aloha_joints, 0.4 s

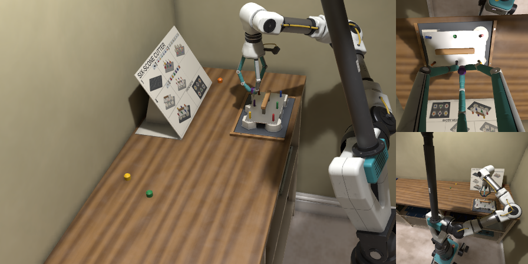R joints 145 53 -91 107 120 -109 -14, 582 -259 131, 0 1 -100, 29 96 1, 17, tips 0 -16 199, 13 7 199, -12 7 199. Torso joints 123. Base. Camera -120 1110 1074, 47 -66 -59, -84 -53 -7
[2.529, 0.930, -1.592, 1.874, 2.088, -1.896, -0.252, 0.10, 0.000, -0.016, 0.199, 0.013, 0.007, 0.199, -0.012, 0.007, 0.199, 0.123, 0.000, 0.000, 0.000]

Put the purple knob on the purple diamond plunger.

[2.508, 0.961, -1.597, 1.880, 2.049, -1.895, -0.311, 0.01, 0.000, -0.009, 0.197, 0.002, 0.001, 0.195, -0.002, 0.001, 0.195, 0.123, 0.000, 0.000, 0.000]
